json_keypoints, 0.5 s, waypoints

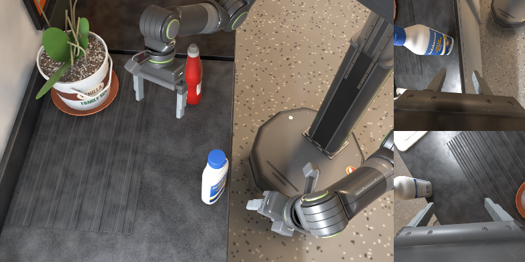R 660 -171 206, 26 22 -94, 32 -94 -13, 110. L 641 179 154, 6 -47 -88, -49 75 -44, 58. Camera 953 305 1037, -33 -37 -87, -76 65 0
{"right": {"points": [629.0, -197.7, 319.2, 639.5, -110.4, 214.8, 680.8, -232.5, 197.8]}, "left": {"points": [633.6, 235.7, 259.0, 621.9, 208.0, 136.5, 660.2, 149.5, 170.8]}}

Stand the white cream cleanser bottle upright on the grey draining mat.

{"right": {"points": [613.2, -175.9, 321.5, 630.3, -77.0, 229.0, 690.9, -190.5, 210.3]}, "left": {"points": [628.4, 245.0, 246.4, 619.2, 180.1, 142.4, 657.7, 154.5, 168.5]}}
